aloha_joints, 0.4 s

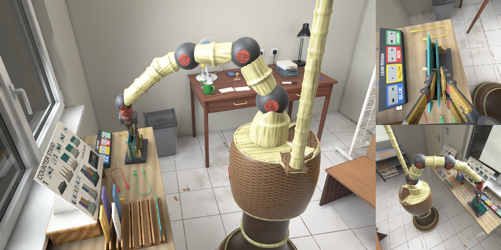R joints 15 31 53 46 -34 44 -87, 715 -297 64, 6 -42 -91, -99 -10 -3, 13. Torso joints 301. Base. Camera 325 1002 871, 5 -86 -51, -100 -3 -6
[0.267, 0.550, 0.922, 0.802, -0.587, 0.765, -1.519, 0.10, 0.301, 0.000, 0.000, 0.000]

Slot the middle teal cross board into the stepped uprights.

[0.253, 0.453, 0.936, 0.867, -0.576, 0.779, -1.518, 0.14, 0.301, 0.000, 0.000, 0.000]
